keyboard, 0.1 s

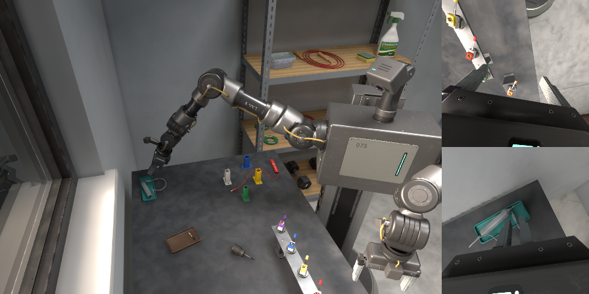R -325 902 1078, -53 85 -1, -2 0 100, 16. L 419 767 456, 0 100 0, 97 0 -24, 110. Base. Camera 975, 0 58 81, 100 1 0

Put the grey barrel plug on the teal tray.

R> d3 f6 k1 q3 j4
